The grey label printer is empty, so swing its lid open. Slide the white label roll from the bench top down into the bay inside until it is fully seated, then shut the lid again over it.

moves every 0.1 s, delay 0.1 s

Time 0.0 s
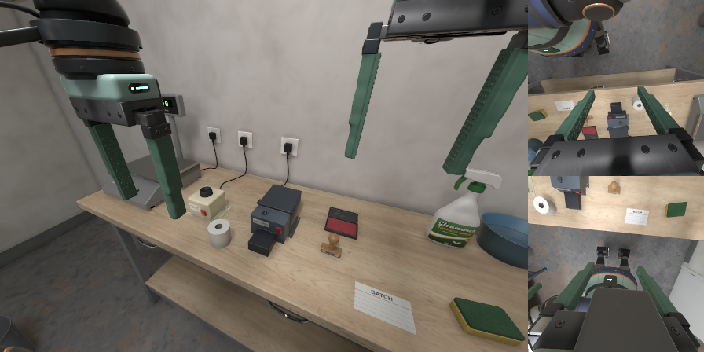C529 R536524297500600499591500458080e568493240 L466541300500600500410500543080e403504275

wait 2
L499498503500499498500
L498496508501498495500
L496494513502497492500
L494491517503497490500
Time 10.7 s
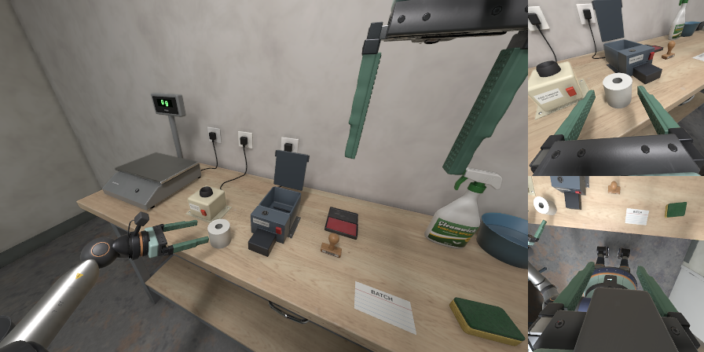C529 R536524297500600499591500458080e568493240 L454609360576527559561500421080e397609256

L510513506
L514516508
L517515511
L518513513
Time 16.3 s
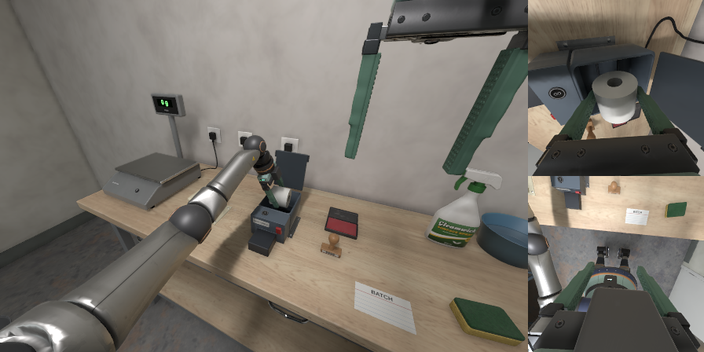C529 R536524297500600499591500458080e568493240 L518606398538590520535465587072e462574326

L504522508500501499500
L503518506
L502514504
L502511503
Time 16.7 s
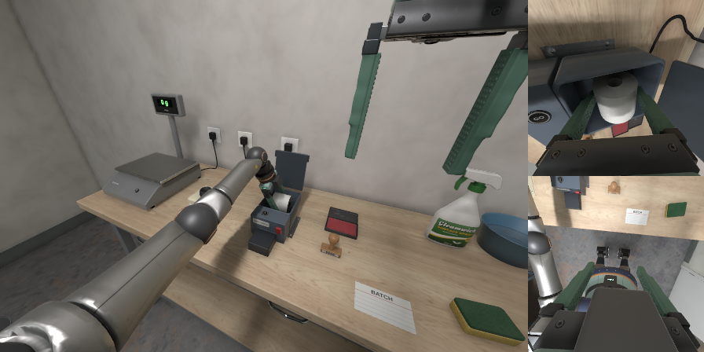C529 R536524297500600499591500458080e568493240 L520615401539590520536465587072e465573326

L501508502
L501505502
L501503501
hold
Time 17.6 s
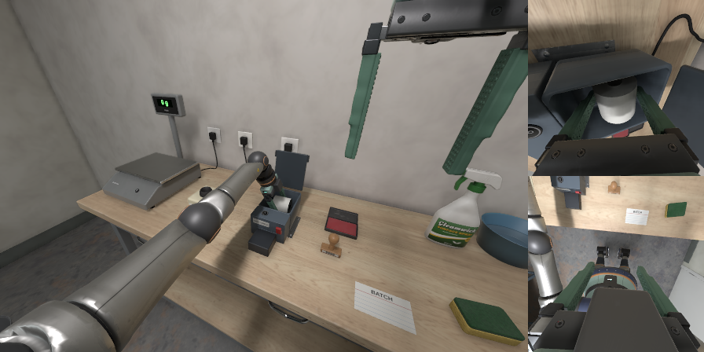C529 R536524297500600499591500458080e568493240 L520619402539590520536465587078e468572326

hold
L500497500
L499492498
L497484495
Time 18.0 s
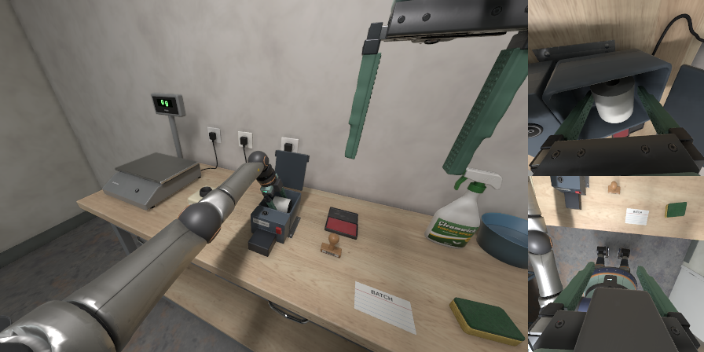C529 R536524297500600499591500458080e568493240 L520618402539590520536465587080e468572326

L496477493
L496473494499498497500
L496473497498495492500
L495473501497491486500
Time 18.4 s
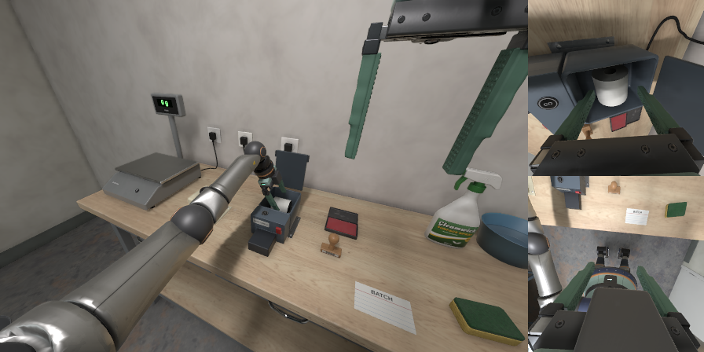C529 R536524297500600499591500458080e568493240 L519607400541589520533465588080e463574326

L496474506496488482500e487509500
L497473509495487479500e489509499
L497473510495487478500e490509499
L496473510495486478500e489511498
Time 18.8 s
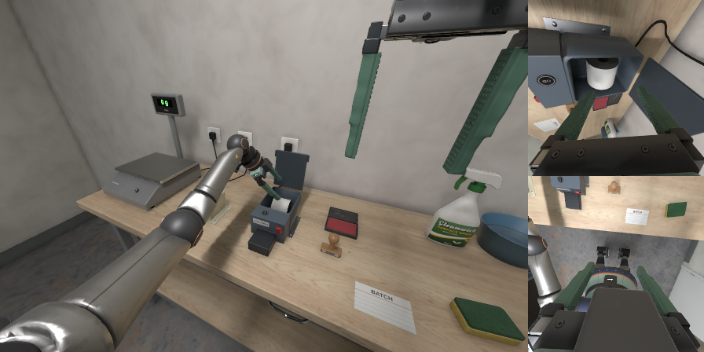C529 R536524297500600499591500458080e568493240 L516595402561576524507465593080e457577326

L496474511495486479500
L497476514495487479500
L499479517495487479500
L499481519496486479500
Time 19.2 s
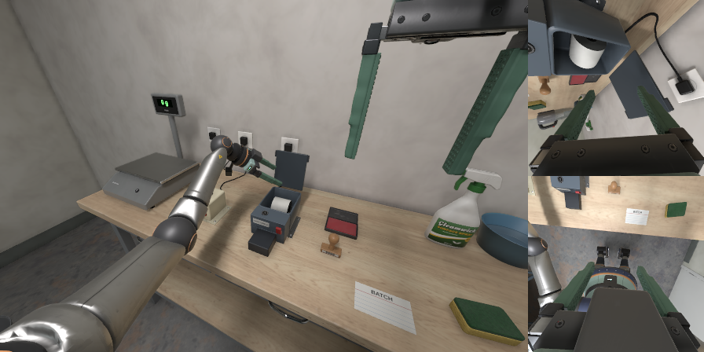C529 R536524297500600499591500458080e568493240 L514584408577555533477475594080e453581325

L499482520496486478500
L499483521495487479500
L499483522495487479500
L502485521496488482500
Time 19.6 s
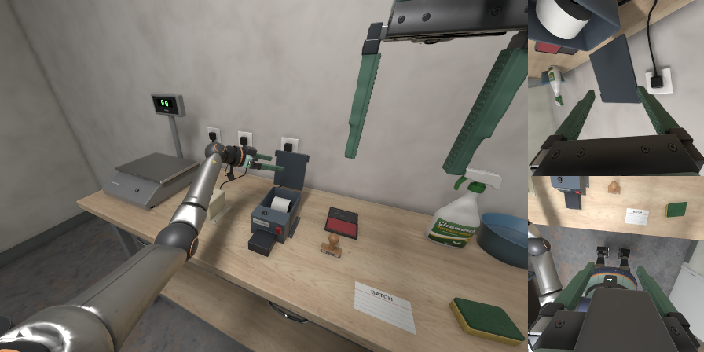C529 R536524297500600499591500458080e568493240 L513576417583531546453494588080e453585324

L506490518497491486500
L512494516498494491500
L519500515
L521503512
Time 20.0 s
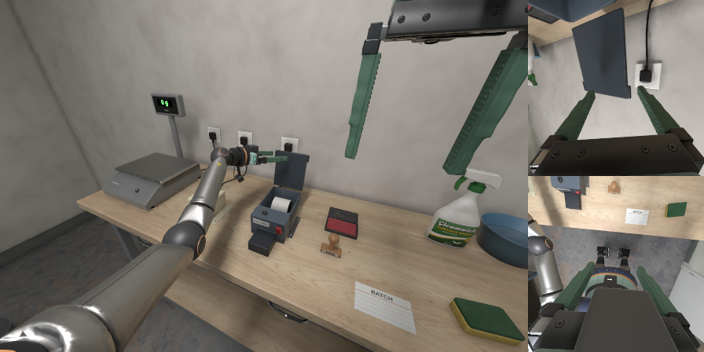C529 R536524297500600499591500458080e568493240 L517572425582517555443508582080e458584324

L520503507501500500500
L514502504
L509501501
L504501500
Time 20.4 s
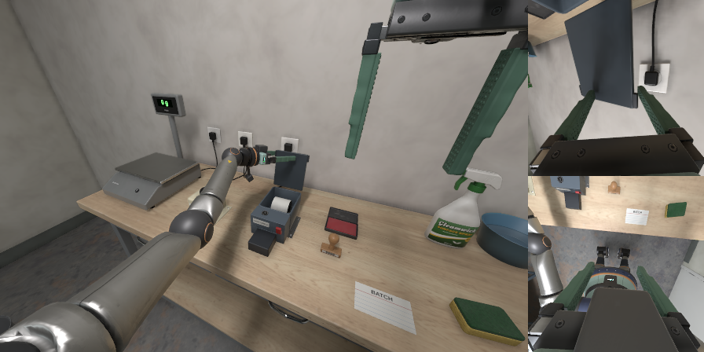C529 R536524297500600499591500458080e568493240 L524573428582517555443508582080e463576326

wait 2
L500500500
hold
L499500498502501502492
L497501495505503504500
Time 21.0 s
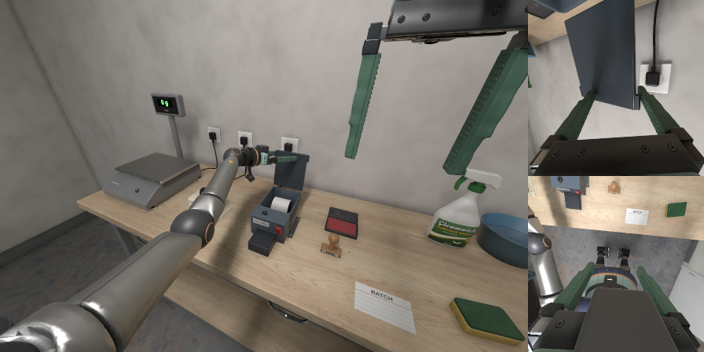C529 R536524297500600499591500458080e568493240 L525573428582517555443508582080e463576326

L494502491510506507500
L490503487516510511500
L487503484520512513486
L485503483520514513500
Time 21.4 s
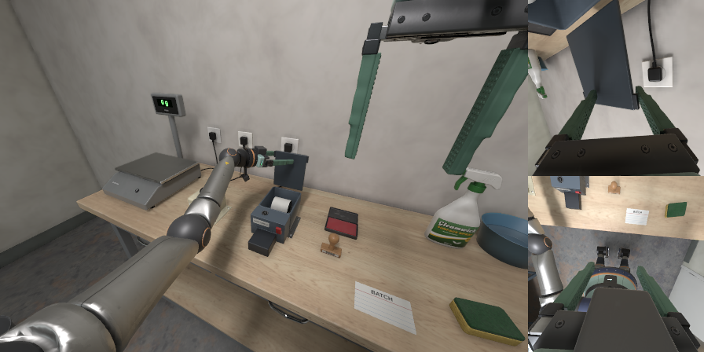C529 R536524297500600499591500458080e568493240 L522574424584518550451488586073e460580325

L486504481519516513482
L485505480519517513500
L485506479519517513490
L484505481519517512500e491495502
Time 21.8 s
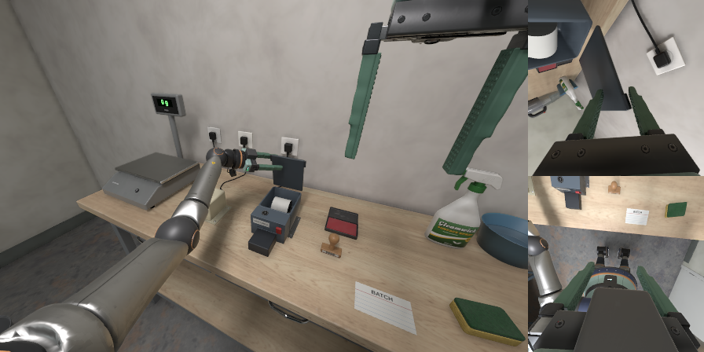C529 R536524297500600499591500458080e568493240 L515577416590523537476455586047e454581325

L483505483519516512500
L482506484520516512500
L483511483520516511500
L485517481520515511500
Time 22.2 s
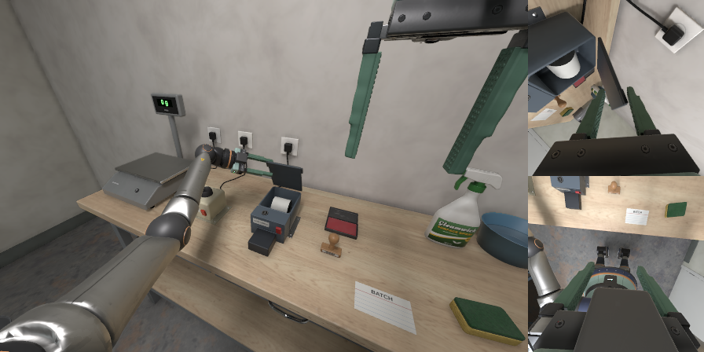C529 R536524297500600499591500458080e568493240 L508579408592532523507429570041e449579326

L487524479521515511500
L489527480521515510500
L491525483521516509500
L493520487521516508500
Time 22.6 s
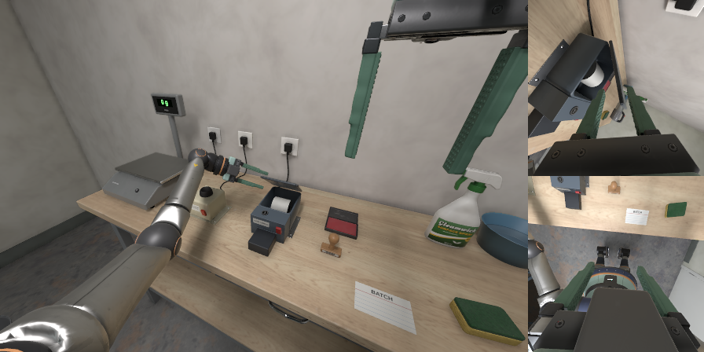C529 R536524297500600499591500458080e568493240 L502589400590542514534415540041e443586324

L494515491518514507500
L494513494513511505500
L494513498508506503500
L494514500
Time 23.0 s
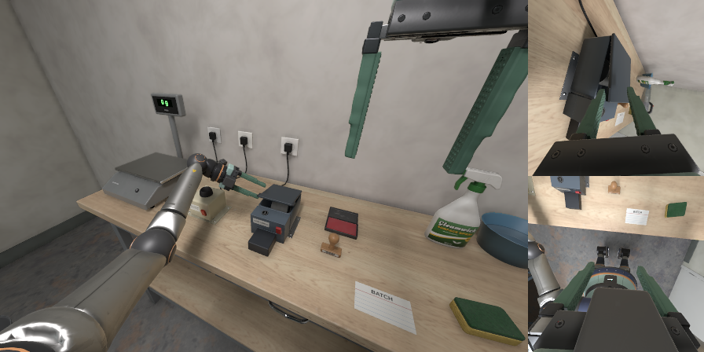C529 R536524297500600499591500458080e568493240 L500596395587549508548413508041e441588322

L495514500501501500500
L498515500
L500516500
L501517499
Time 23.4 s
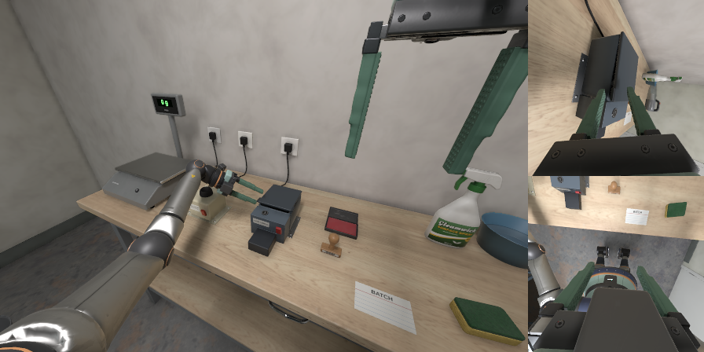C529 R536524297500600499591500458080e568493240 L498603395586550508550413504041e440589321

L501516500
L500517500
L500519500
L501524500e505506497
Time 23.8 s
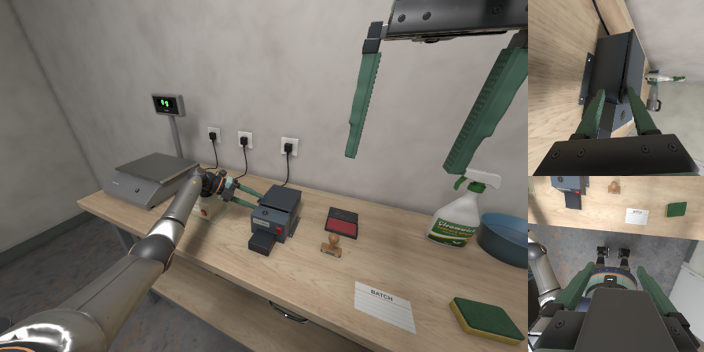C529 R536524297500600499591500458080e568493240 L498608396587548508548412503043e440591321

L501527500e506506498
L501527500
L501528500
hold
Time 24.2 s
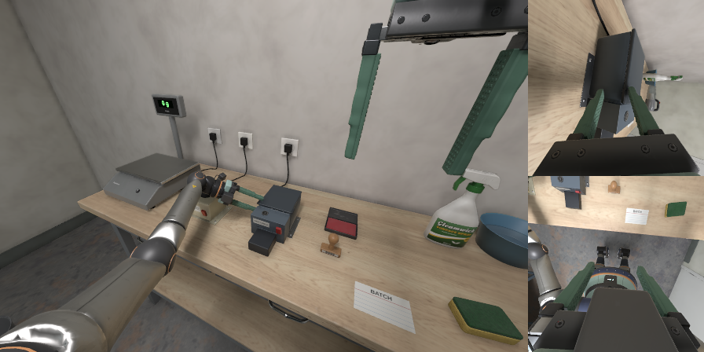C529 R536524297500600500591500458080e568494241 L498610397589545509545411501046e441593321

hold
L501527500496499508504
hold
hold
hold
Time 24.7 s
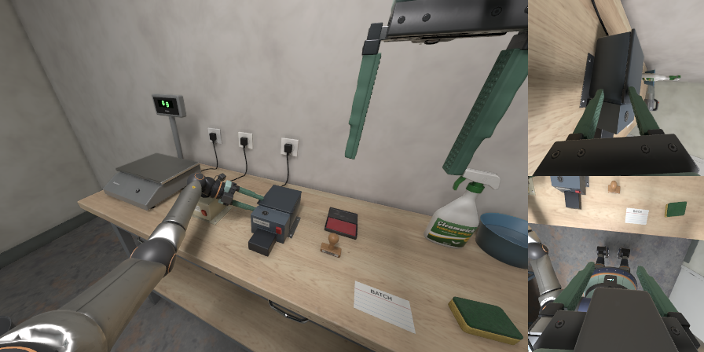C529 R536524297500600500591500458080e568494241 L498610397590544509544410501047e441593321

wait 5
L500522500
L500515500
L499503500
L496491501497500505536
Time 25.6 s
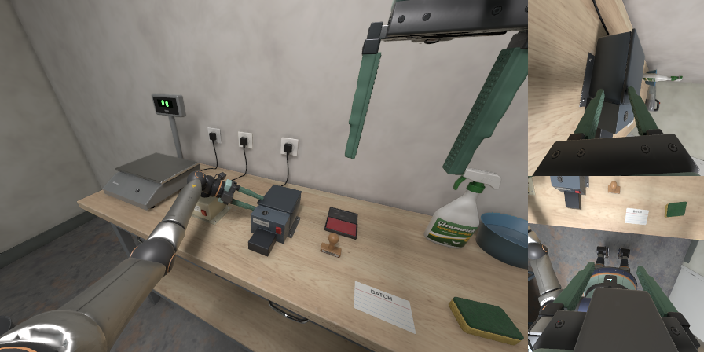C529 R536524297500600499591500458080e568493241 L498609396588546509546411502044e441592321

L488480501
L480472501
L475471501
L473472502
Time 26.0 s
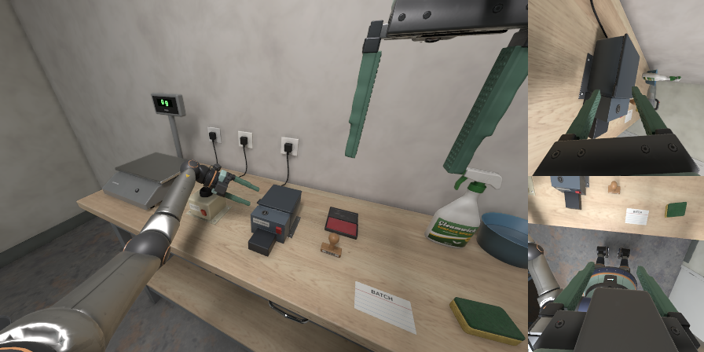C529 R536524297500600499591500458080e568493240 L491600396587549507549413504064e438589322

L471472502
L472473501
L478478500
L486485501
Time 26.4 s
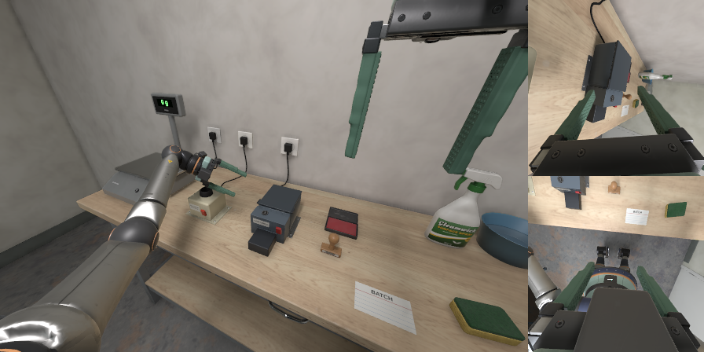C529 R536524297500600499591500458080e568493240 L479588396587550508549413504080e432581323

L494494501
L498499500
hold
L500500500
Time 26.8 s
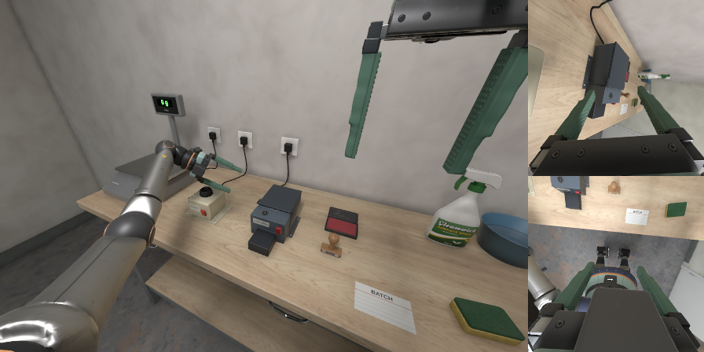C529 R536524297500600499591500458080e568493240 L477586396586550507549413504080e431578324

hold
hold
hold
hold
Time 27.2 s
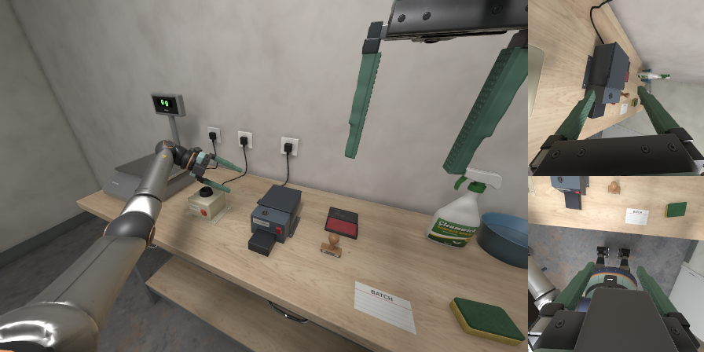C529 R536524297500600499591500458080e568493240 L477586396586550507549413504080e431577324

hold
hold
hold
hold
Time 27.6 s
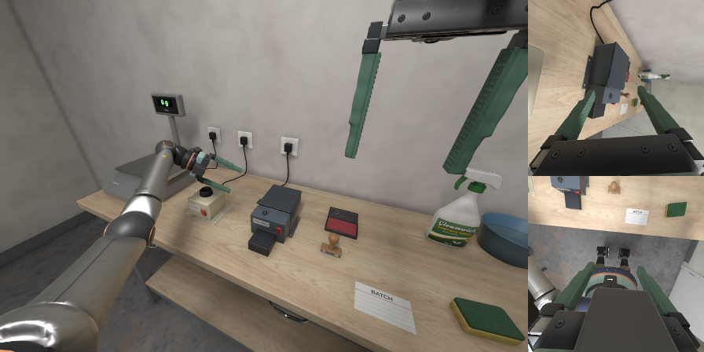C529 R536524297500600499591500458080e568493240 L477586396586550507549413504080e431577324

done
